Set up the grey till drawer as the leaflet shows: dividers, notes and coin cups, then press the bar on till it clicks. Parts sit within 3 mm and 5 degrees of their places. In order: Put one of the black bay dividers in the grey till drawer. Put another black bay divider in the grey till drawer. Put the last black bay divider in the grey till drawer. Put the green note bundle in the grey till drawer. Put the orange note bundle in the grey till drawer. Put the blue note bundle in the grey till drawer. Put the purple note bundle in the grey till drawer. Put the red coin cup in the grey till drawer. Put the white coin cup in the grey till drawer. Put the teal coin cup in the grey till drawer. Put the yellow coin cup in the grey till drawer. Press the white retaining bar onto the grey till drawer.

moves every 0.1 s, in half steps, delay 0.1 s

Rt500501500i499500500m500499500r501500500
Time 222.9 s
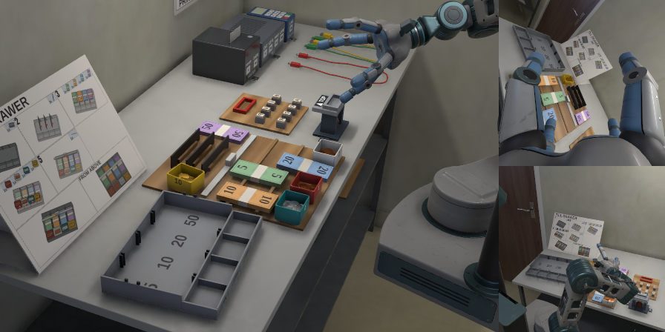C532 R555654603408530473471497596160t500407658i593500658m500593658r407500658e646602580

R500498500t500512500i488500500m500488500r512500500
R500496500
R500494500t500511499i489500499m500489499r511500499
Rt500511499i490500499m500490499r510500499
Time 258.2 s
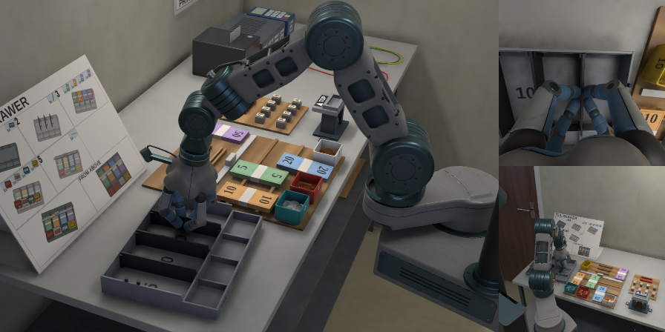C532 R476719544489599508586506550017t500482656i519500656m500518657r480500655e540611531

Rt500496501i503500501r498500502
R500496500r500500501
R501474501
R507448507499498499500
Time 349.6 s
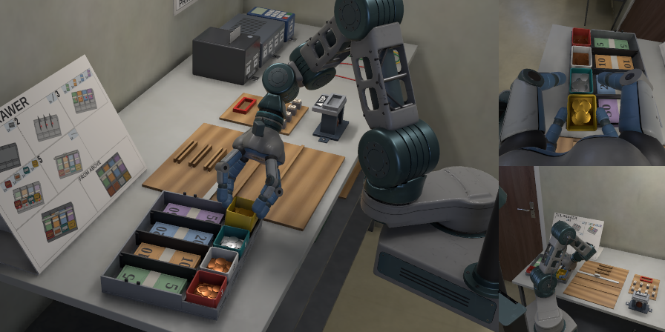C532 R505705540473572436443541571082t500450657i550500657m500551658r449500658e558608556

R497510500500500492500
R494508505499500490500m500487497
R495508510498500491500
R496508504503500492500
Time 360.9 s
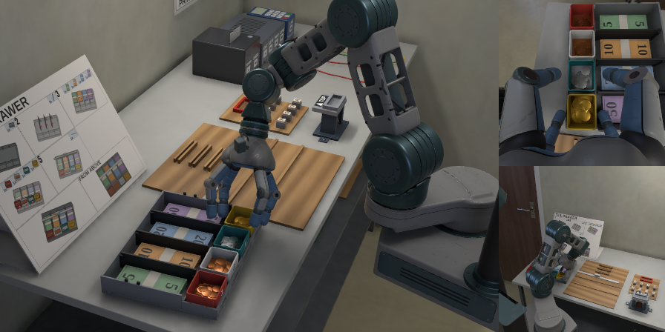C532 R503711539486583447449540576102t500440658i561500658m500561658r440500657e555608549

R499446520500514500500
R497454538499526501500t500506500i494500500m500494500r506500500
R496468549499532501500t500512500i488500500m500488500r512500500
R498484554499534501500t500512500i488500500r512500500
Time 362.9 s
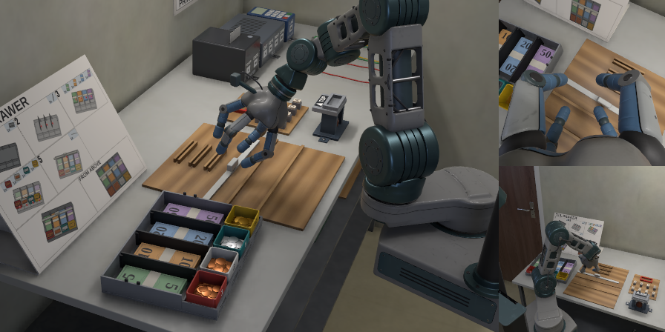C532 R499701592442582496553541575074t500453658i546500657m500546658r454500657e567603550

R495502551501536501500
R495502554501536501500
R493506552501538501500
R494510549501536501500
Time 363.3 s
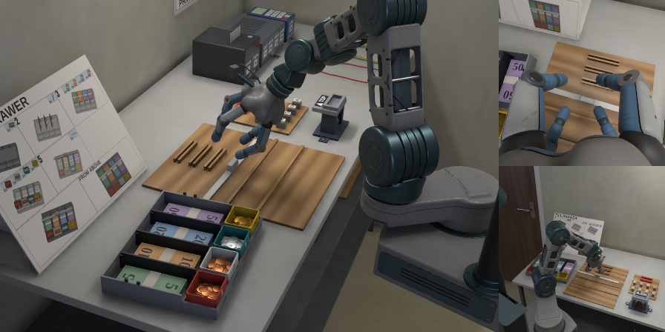C532 R498701603443581512571541558074t500453658i546500657m500546658r454500657e566604551

R495518542501530501500
R497522532501524501500
R498516518
R500506506501504499500
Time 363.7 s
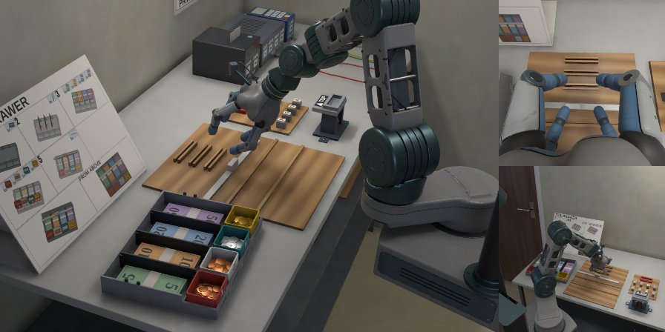C532 R497705611446581523580542542074t500453658i546500657m500546658r454500657e563605553

hold
hold
R501522499
R503542497
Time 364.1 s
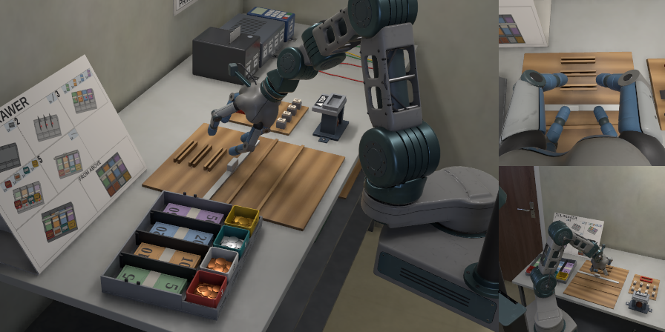C532 R497706612446581524581541542074t500453658i547500657m500546658r454500657e563606554

R501548499499502501500
R503538500
R503530503t500506500i494500500m500493500r502500502
Rt500512500i488500500m500487500r505500503
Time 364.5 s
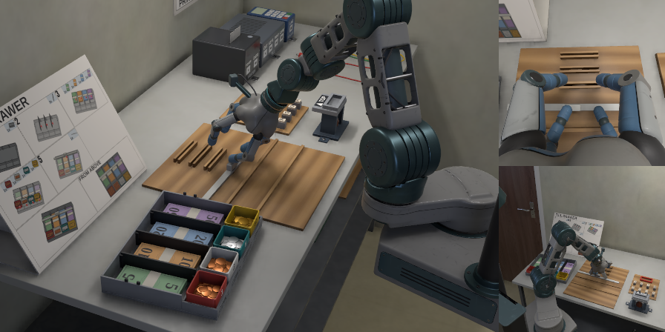C532 R497713610445581523580543541074t500453658i546500657m500546658r463500654e561608558

Rt500512500i488500500r497500504
Rt500506500i495500500m500494500r495500505
Rr492500505
Rt500506498i492500498m500490497r500500503
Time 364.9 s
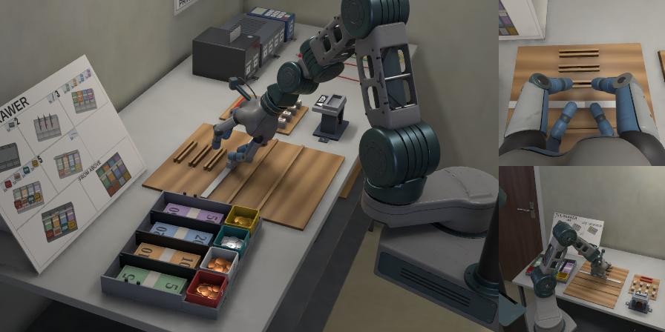C532 R498714611446581523581542541051t500465658i536500657m500535658r475500653e561608558

Rt500511496i483500494m500482493r507500499
Rt500501500i499500500m500501500r489500505
Rt500496502m500507502r484500506
Ri508500503m500511504r480500507
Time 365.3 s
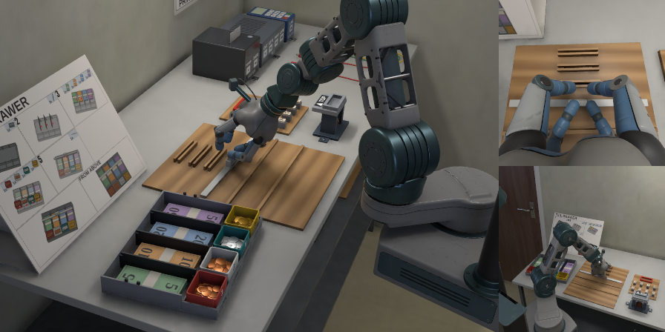C532 R498715612446581523581542541037t500471656i528500655m500527655r480500652e560608559

Rm500505502r479500507
R500506497t500494500i506500501m500507501r472500507
R500496497t500486500i514500501m500513500r459500506
R497486494i513500500r455500504
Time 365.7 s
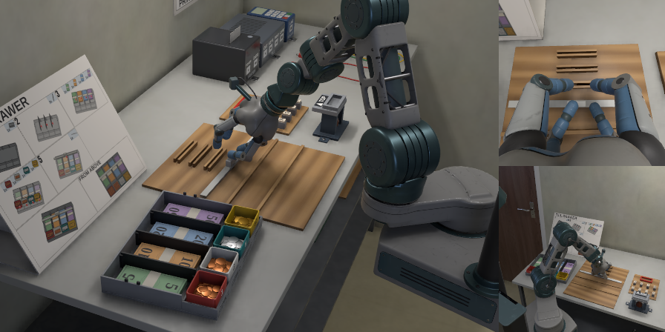C532 R498714612446581524581542541054t500464658i535500657m500536658r475500654e561608558

R486484491r456500502
R476490489r464500500
R481498491r473500499
R490504493r480500500
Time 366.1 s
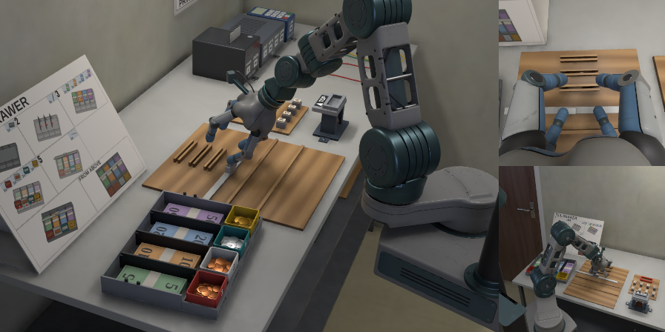C532 R495710611446581524581542541074t500453658i547500657m500546658r442500657e560607555

Rr486500500
Rr491500501
Rr494500502
Rr497500502
R499506499r499500502
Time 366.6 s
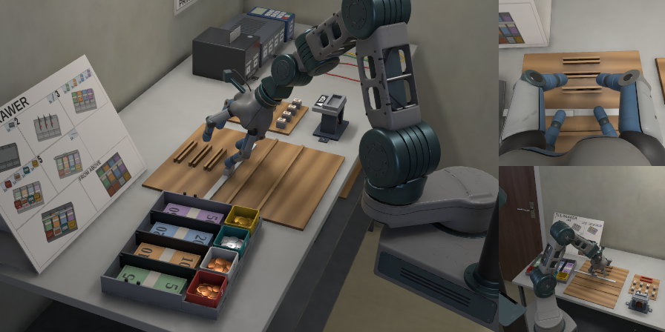C532 R494709610446581523581542541074t500453658i547500657m500546658r441500658e560607555

R497496500503500500500r500500502
R497484497r502500501
R497482479r506500500
R496488457r510500499
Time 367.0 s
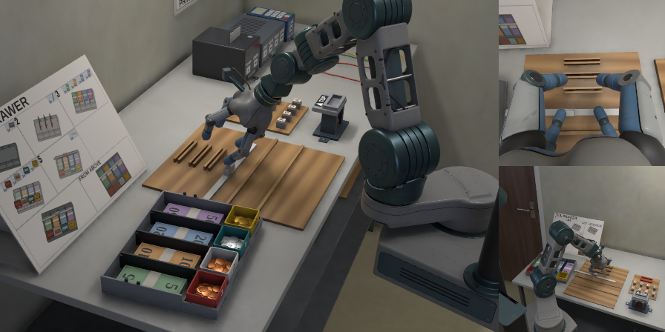C532 R494707609446581523581542541074t500453658i547500657m500546658r443500659e561606552

R496496452r510500498
R498500459
R498502477500498500500
hold
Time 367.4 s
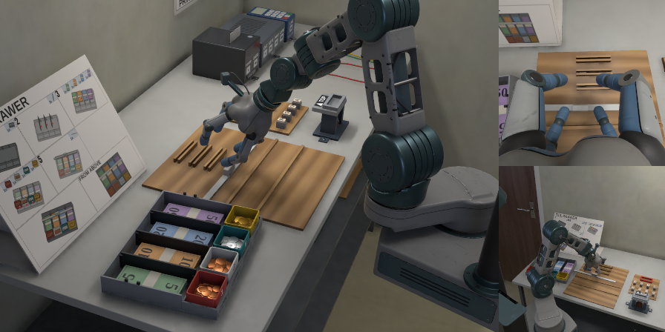C532 R493707600446581523581542542074t500453658i547500657m500546658r452500657e562605547

R500500500500500500500
hold
R500502500
R500518503
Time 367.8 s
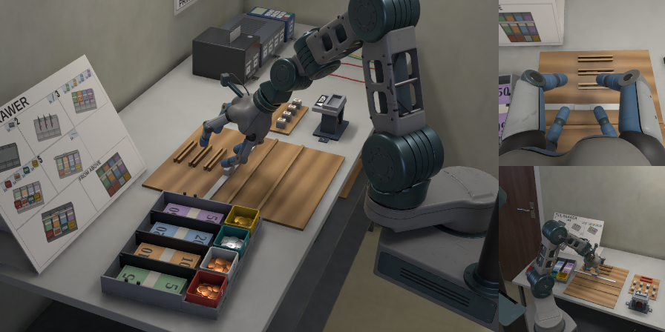C532 R493707600446581523581542542074t500453658i547500657m500546658r453500657e562605547

R500534503
R500540500e485518516
R500536500
R501522499
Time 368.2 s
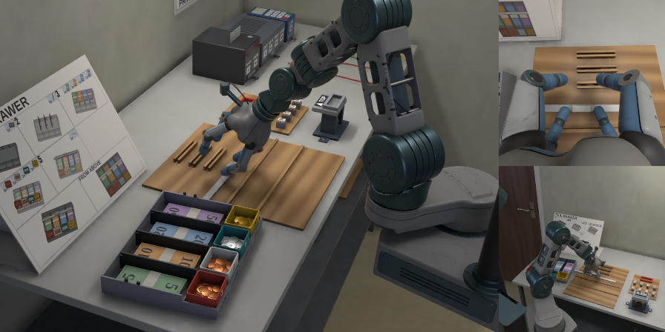C532 R493714601446581523581542542074t500453658i547500657m500546658r453500657e559608550

hold
hold
Rt500506500i494500500m500494500r505500500
Rt500512500i488500500m500488500r511500500
Rt500512500i488500500r511500500
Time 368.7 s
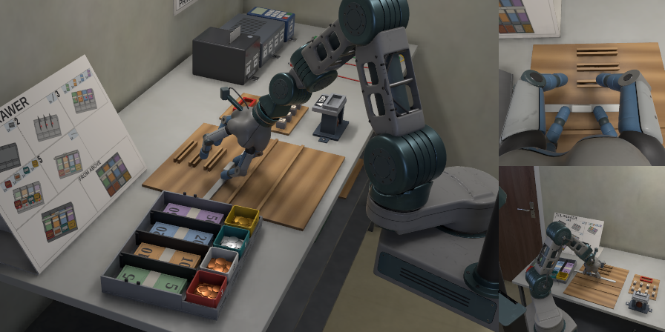C532 R493715601446581523581542542068t500456658i544500657m500543658r456500657e559608551

Rt500506500i495500500m500495500r506500500
Ri499500500r501500500
Rt500506498i491500497m500488496r511500497
Rt500514494i478500491m500475490r524500491
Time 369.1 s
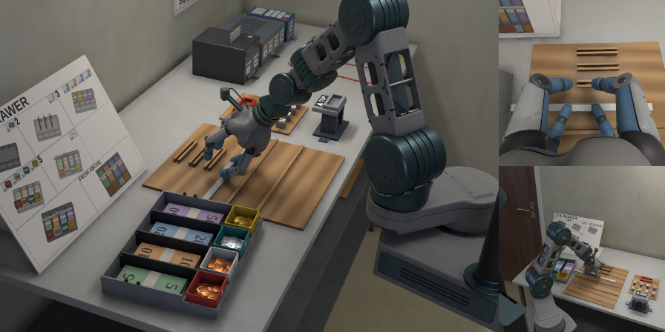C532 R493715601446581523581542542054t500465658i536500657m500539658r460500658e559608551

Rt500521490i468500485m500464483r536500484
Rt500515493i477500488m500466484r534500485
Rt500488505i516500507m500497500r505500500
Ri525500512r506500500
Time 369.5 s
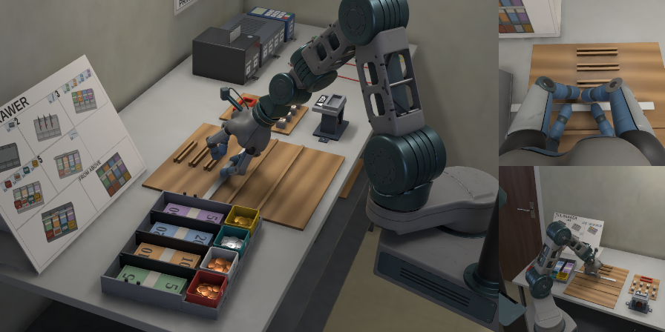C532 R493715601446581523581542542032t500485649i508500645m500536657r462500657e559608551

Rm500496500r508500500
Rt500495502r510500499
Rm500493499r510500498
R500492500m500491499r511500498
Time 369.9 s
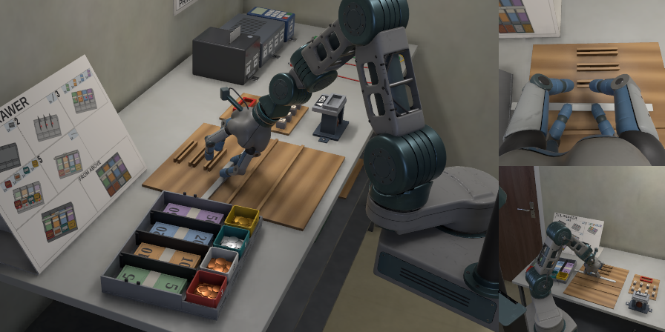C532 R493715601446581523581542542052t500467657i532500657m500538659r462500659e559608551

R500478500m500490498r512500497
R500456500m500489497r513500497
R500436500m500488496r513500496
R493426487m500487496r513500496
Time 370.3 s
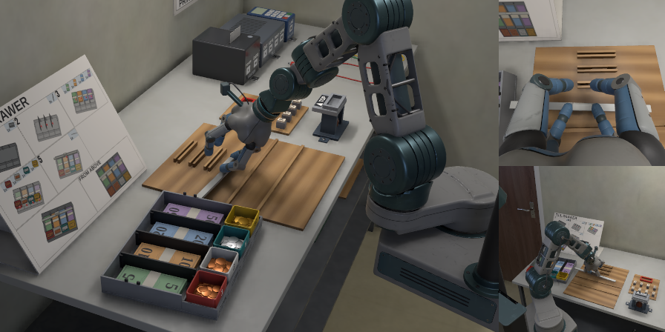C532 R493709601446581524581542542053t500467657i533500657m500539659r463500659e562605546

R483430461500498497500m500486495r514500495
R472450434499496496500t500497500i503500500m500488495r511500495
R464476414499496496500r512500495
R460494406497496494500
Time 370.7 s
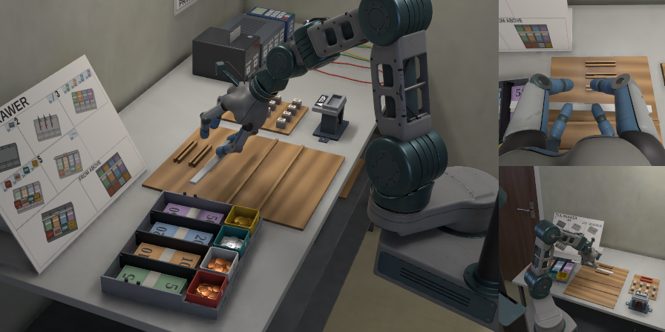C532 R489696591447582522581540543054t500465657i534500657m500538658r463500658e566602534

R459500402497496494500m500487495r512500495
R459500402499496496500r512500495
R459500402499496496500
R459500402497494494500m500486496r513500496
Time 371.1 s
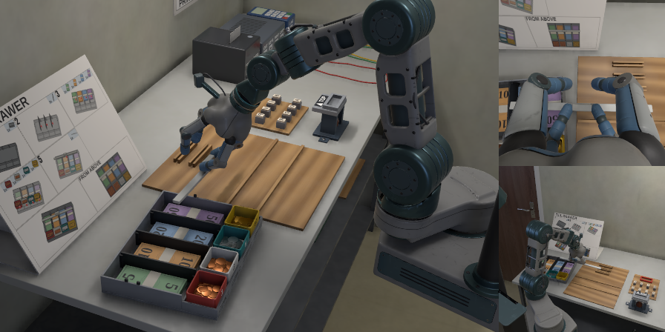C532 R480696570449584520581538545055t500464657i536500657m500538657r462500657e565602526

R459502402497494494500
R458502403499494496500r514500496
R458500403499496496500
R460502403499496496500m500485496
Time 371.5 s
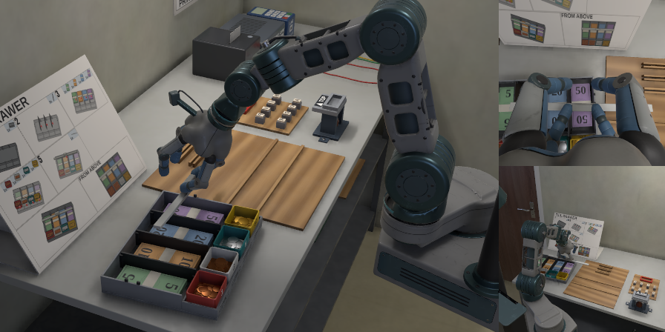C532 R470697550452586516580536547055t500464657i536500657m500538657r462500657e560604520

R460506403499494496500r515500496
R465514418499496496500
R476524444m500484495e474520475
R487524471499498499500r516500495e482516484
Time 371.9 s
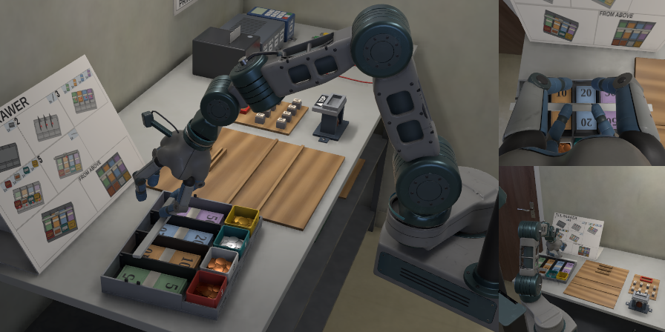C532 R462699532455588514581533549055t500464657i536500657m500538658r462500658e554608514

hold
hold
R501500501m500483495r517500495
hold
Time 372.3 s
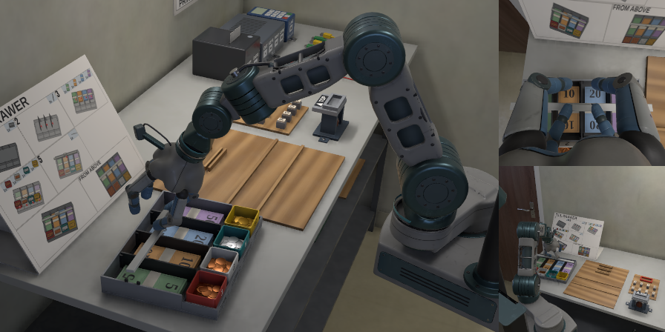C532 R461701529455588514580533550055t500464657i536500657m500538658r462500658e553609513

R499506501499500496500
R497518503496498487500r518500495
R497524503496498484500m500482495
R499522501m500482494
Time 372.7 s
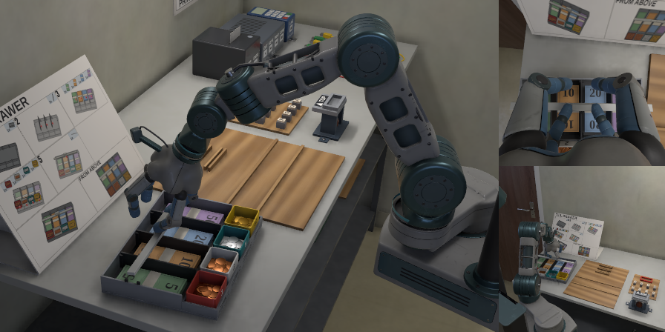C532 R461705529461592511582528550055t500464657i536500657m500538658r463500658e549610515

R500512500
R500506500r518500494
R499502501m500481494r519500494
R497500503501500504500
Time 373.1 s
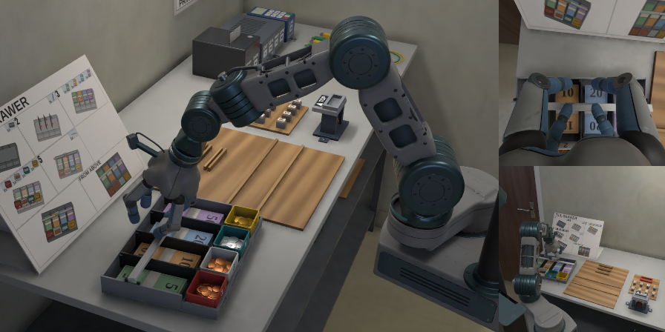C532 R461707529462592511582528550055t500464657i536500657m500537658r463500658e548611515

R499500501502500511500m500481493
R504500499505500520500r519500493
R510500496507500526500m500481493
R510500496507500526500r520500493
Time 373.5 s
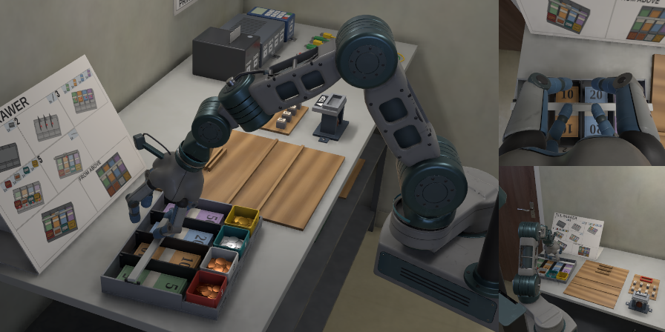C532 R462707529451586514578536551054t500464657i536500657m500537658r462500658e552609513

R509504498505500520500m500480493
R504512502504500510500
R501516501
R501520501m500480493r521500492
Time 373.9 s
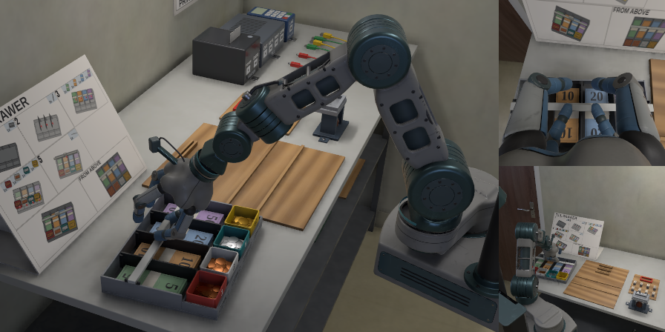C532 R462707529443581517574542552054t500464657i536500657m500537658r463500658e555609511

R501524501
R501526501m500480493
R501528501r521500493
hold
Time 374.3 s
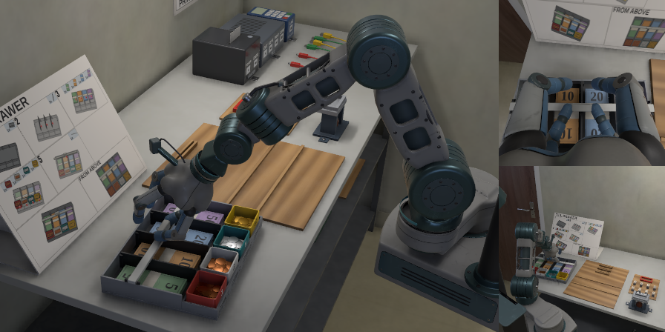C532 R462708529443580517574542552054t500464657i536500657m500537657r463500657e554609511

R500520503
R500508503
R500498503r522500493
R501492501r522500493
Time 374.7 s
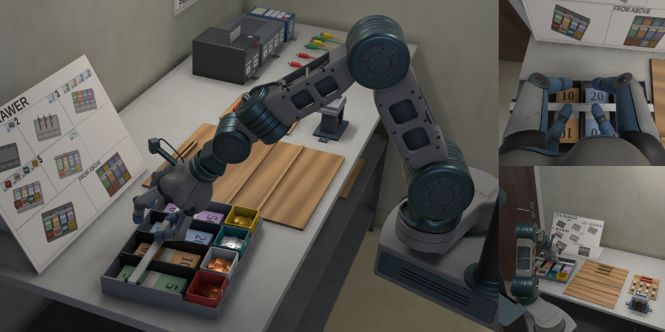C532 R462707529444581516575541552054t500464657i536500657m500537657r462500657e555609511

R501488501m500479493
hold
Rr523500492
Rr524500492
Rm500478492
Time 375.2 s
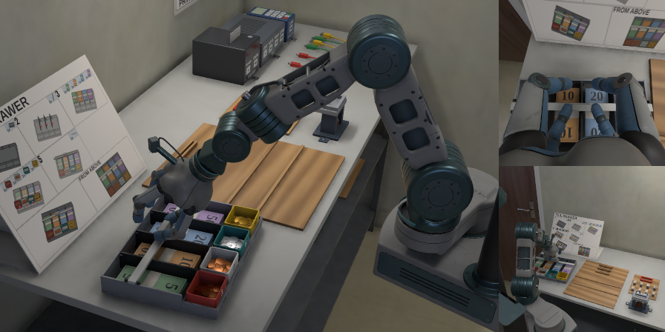C532 R462707529444581517575541552054t500464657i536500657m500537658r462500658e555609511

R500492503r524500491
Rm500477492
R498494504t500489500i511500500m500488494r514500493
Rt500486500i514500500m500494495r508500494
Rm500496495r506500494
Rm500498497r505500496
Rm500501498r504500497
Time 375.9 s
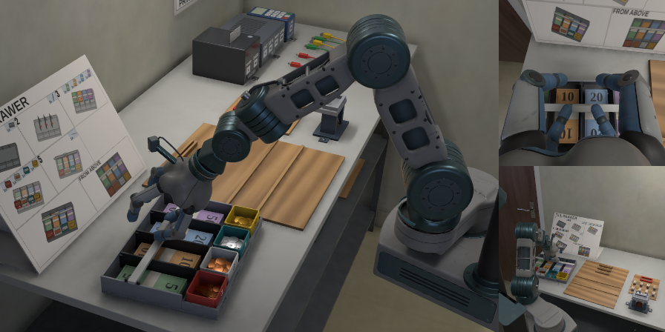C532 R462706529443581517574542552068t500451657i549500657m500538655r460500656e555609511

Ri501500500m500503500r502500498
Rm500505501r500500499
Rm500507502r499500500
Rm500509502r498500500
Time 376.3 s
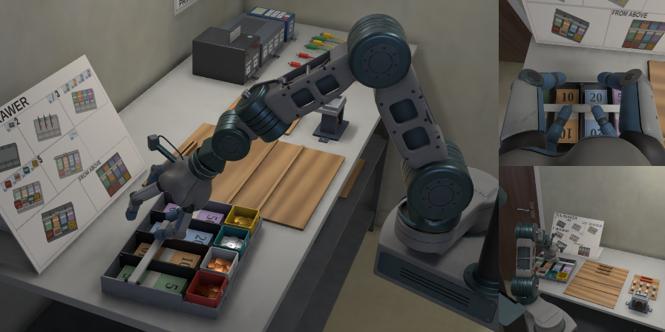C532 R462706529443581517575541552074t500450657i550500657m500543656r458500655e555608511

Rm500507502r496500501
Rm500505501r495500501
Rr495500502
Rr495500501
R500488500r496500501
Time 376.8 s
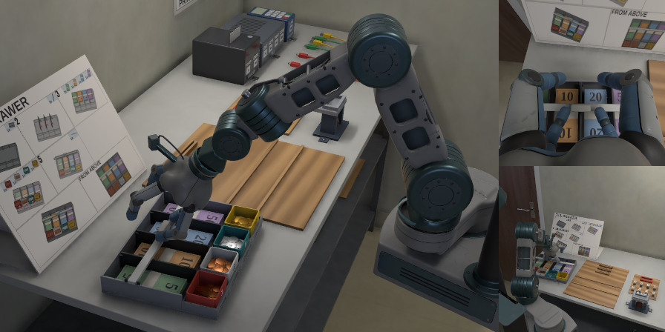C532 R462706529444581517575541552081t500450657i550500657m500550657r453500656e555608511

R501464499
R510438496
R527416491
R546408488t500489500i511500500m500511500r489500500
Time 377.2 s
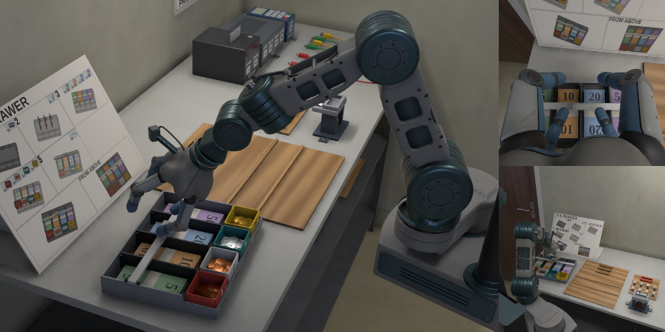C532 R464697529444581517575541552081t500450657i550500657m500550657r450500657e563605510

R562412484t500480500i520500500m500520500r480500500
R565424482
R554442485m500511500r489500500
R536462489
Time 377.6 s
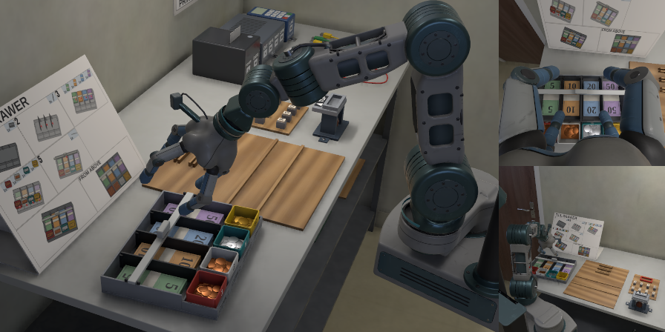C532 R476679525443580517574542552117t500431658i567500658m500567657r433500657e581600507

R516484496
hold
hold
hold
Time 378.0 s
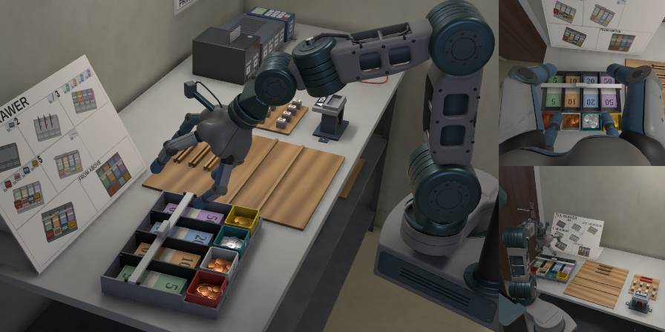C532 R479676524444581517575541552120t500430657i569500657m500570657r430500657e584600507

hold
hold
hold
hold
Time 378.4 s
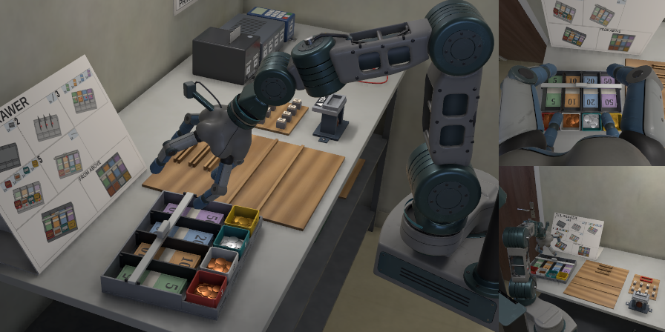C532 R479676524444581517575541552120t500430657i569500657m500570657r430500657e584600507

hold
hold
hold
hold
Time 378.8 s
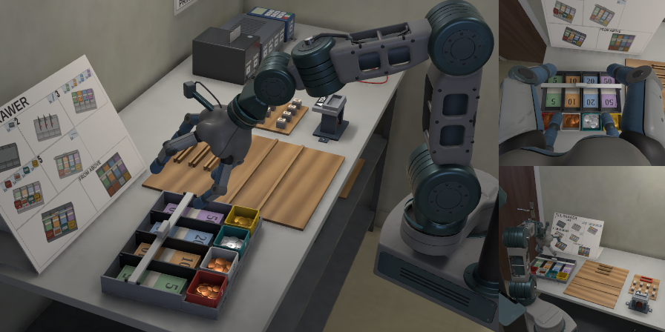C532 R479676524444581517575541552120t500430657i569500657m500570657r430500657e584600507

done
